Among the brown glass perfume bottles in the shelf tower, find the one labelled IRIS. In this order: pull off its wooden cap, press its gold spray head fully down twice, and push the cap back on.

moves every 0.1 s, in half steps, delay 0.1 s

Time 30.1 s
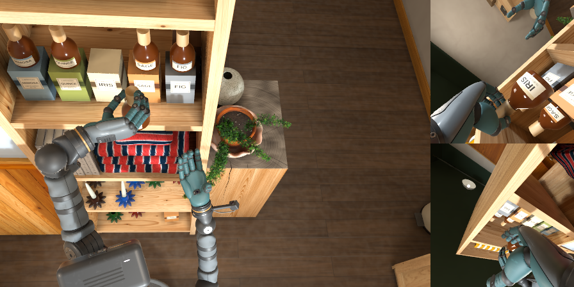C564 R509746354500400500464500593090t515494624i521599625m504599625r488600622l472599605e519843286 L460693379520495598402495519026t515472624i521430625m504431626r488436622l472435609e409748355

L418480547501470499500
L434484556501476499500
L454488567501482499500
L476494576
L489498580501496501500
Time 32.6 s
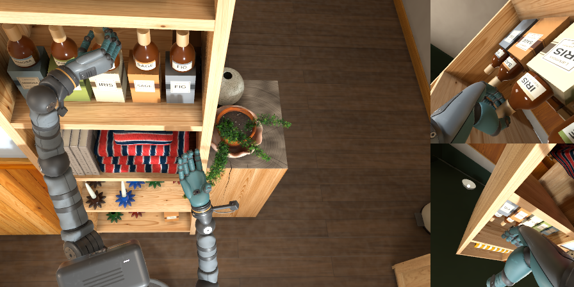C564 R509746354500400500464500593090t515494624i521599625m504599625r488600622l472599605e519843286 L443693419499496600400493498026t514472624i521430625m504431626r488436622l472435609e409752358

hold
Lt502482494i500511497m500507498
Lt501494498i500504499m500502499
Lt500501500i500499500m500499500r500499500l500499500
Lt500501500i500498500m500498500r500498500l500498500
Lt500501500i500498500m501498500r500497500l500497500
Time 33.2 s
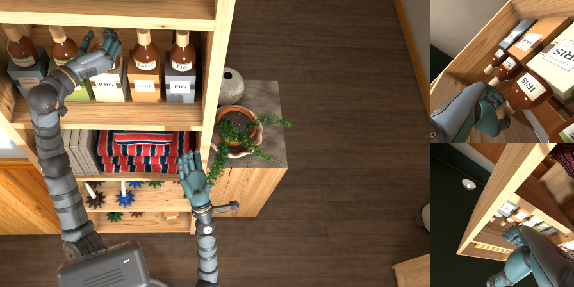C564 R509746354500400500464500593090t515494624i521599625m504599625r488600622l472599605e519843286 L443693420499496600400493498030t514475624i521429625m504430625r488435622l472434609e409752358

Lt500501500i500497500m501497500r500497500l500497500
Lt501506500i500495500m500495500r500493500l500493500
Lt501510500i500493500m500494500r500489500l500488500
Lt501510500i500496500l500490500
Lt501505500i500499500m500498500
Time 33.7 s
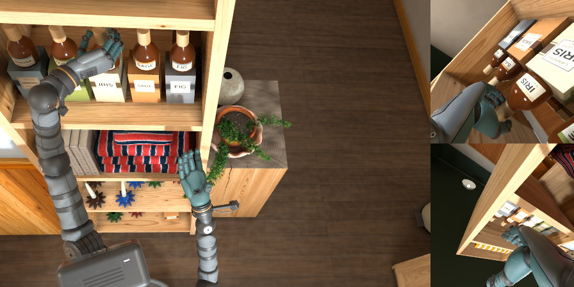C564 R509746354500400500464500593090t515494624i521599625m504599625r488600622l472599605e520843286 L443694420499497600400493498046t515483624i521422625m504424625r488424622l472422609e409752358

Lt501500500i500501500
Lt500498500
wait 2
L501500482t500505500i500495500m500495500r500495500l500495500
L500498465
L501498443
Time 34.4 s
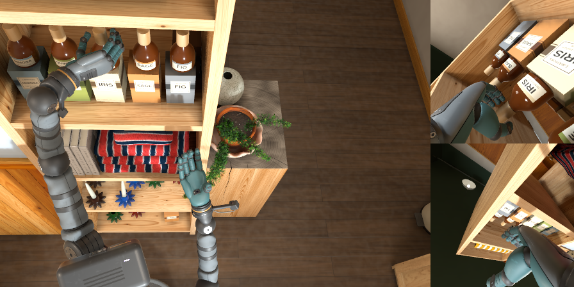C564 R509746354500400500464500593090t515494624i521599625m504599625r488600622l472599605e520843286 L443694417499496600400493498052t515487624i521419625m504420625r488419622l472417609e408752358

L502498428
L501498416
L502498412
L503498418
L502498428
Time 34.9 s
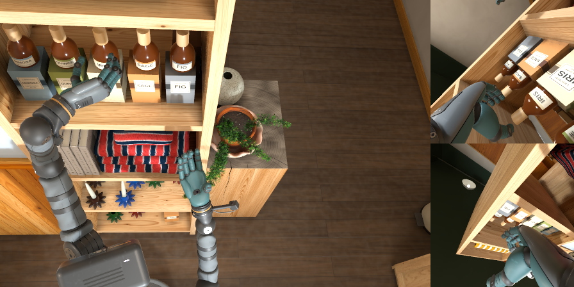C564 R509746354500400500464500593090t515494624i521599625m504599625r488600622l472599605e520843286 L443693395499496600400493498055t515488624i521418625m504418625r488418622l472416609e405751356

L501500446
L501500463
L499498480
L500498492
hold
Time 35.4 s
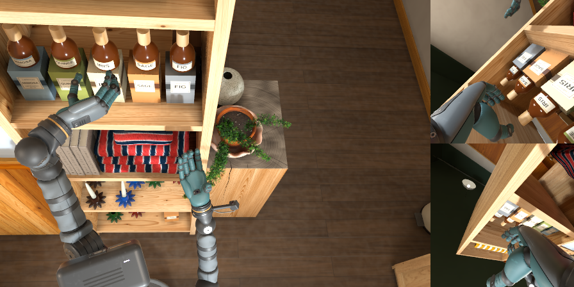C564 R509746354500400500464500593090t515494624i521599625m504599625r488600622l472599605e519843286 L443693387499496600400493498055t515488624i521418625m504418625r488418622l472416609e404750354

hold
hold
hold
hold
hold
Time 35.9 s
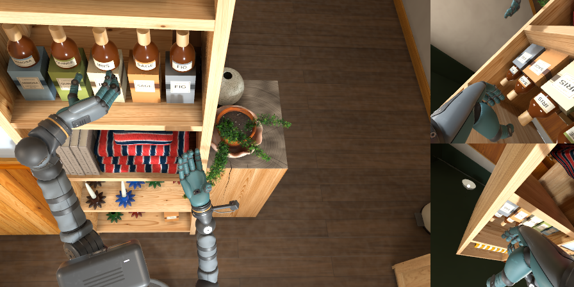C564 R509746354500400500464500593090t515494624i521599625m504599625r488600622l472599605e519843286 L443693387499496600400493498055t515488624i521418625m504418625r488418622l472416609e405750354

hold
hold
hold
hold
hold
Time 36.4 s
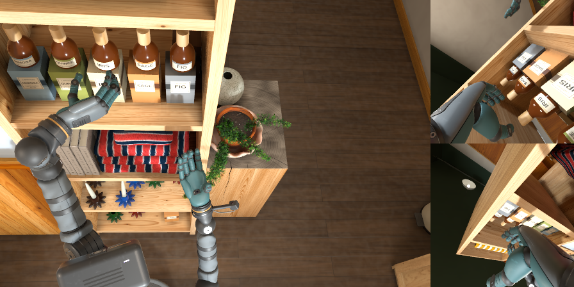C564 R509746354500400500464500593090t515494624i521599625m504599625r488600622l472599605e519843286 L443693387499496600400493498055t515488624i521418625m504418625r488418622l472416609e405750354

done
